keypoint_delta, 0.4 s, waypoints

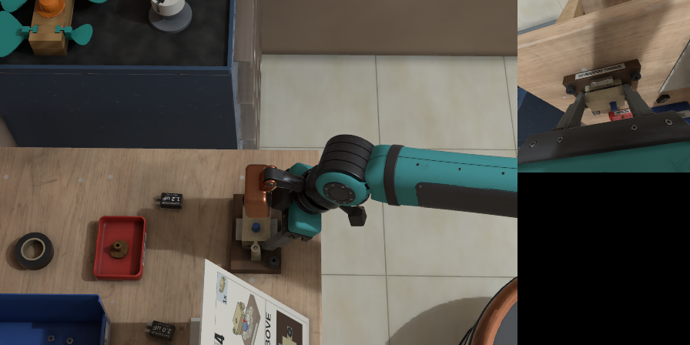R -3 1310 586, -50 87 2, -3 0 -100, 67. Camera 1363, -2 89 46, 100 2 0

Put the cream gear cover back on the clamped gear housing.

R501505500498500490498499509
